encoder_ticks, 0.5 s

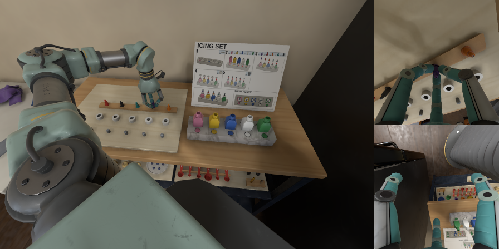R joints 155 48 -137 130 -81 88 123, 335 -252 1122, 0 0 -100, 0 100 0, 142, tips 0 -82 147, 71 41 147, -71 41 147. L joints 95 81 -104 94 -119 97 -72, 401 544 911, 0 0 -100, 57 -82 0, 11, tips 0 13 146, 13 -7 147, -11 -6 147. Torso joints 370. Base. Head 41 49. Camera 84 53 1402, 50 43 -75, 65 -76 0
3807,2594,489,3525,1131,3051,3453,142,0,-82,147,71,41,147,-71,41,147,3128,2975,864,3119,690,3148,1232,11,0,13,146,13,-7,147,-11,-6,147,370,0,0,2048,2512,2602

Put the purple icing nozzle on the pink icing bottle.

3807,2594,489,3525,1131,3051,3453,142,0,-82,147,71,41,147,-71,41,147,3199,2882,918,3262,658,3299,1395,0,0,5,143,5,-3,142,-1,0,141,370,0,0,2048,2511,2602
